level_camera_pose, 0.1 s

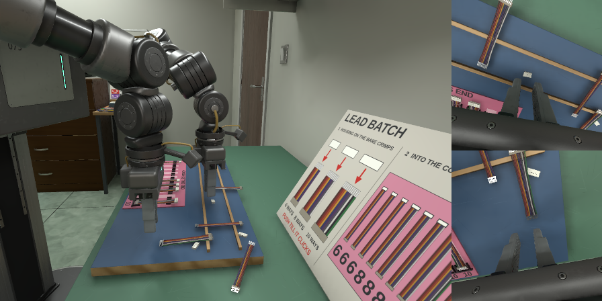R -137 278 452, 0 100 0, 13 0 -99, 22. L -33 281 613, 0 100 0, 28 0 -96, 19. Camera 339, 1 28 96, 100 -2 0
R466569363500600500513500401022 L492570403500600500528500404019

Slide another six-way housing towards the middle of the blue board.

L492571403500600500528500404019
